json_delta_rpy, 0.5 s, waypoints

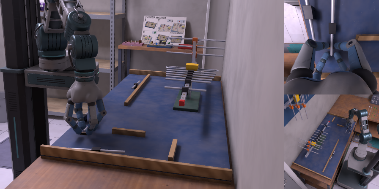R 342 -495 37, 1 0 -100, 70 -71 1, 29, tips 0 -24 157, 25 0 157, 0 24 157, -24 0 157. Base. Camera 696 -1388 445, -18 94 -29, 98 20 3

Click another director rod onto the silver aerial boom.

{"arm": {"position": {"x": -0.4, "y": 5.7, "z": 15.9}, "rotation": {"roll": -0.2, "pitch": 0.5, "yaw": -0.4}, "grip": 0.23, "thumb": {"thumb_x": 0.0, "thumb_y": -3.8, "thumb_z": 0.8}, "index": {"index_x": 3.9, "index_y": 0.0, "index_z": 0.5}, "middle": {"middle_x": 0.0, "middle_y": 4.5, "middle_z": 0.5}, "ring": {"ring_x": -4.0, "ring_y": 0.0, "ring_z": 0.1}}, "base": {"forward": -0.1, "left": 0.0, "turn_left": 0.0}}
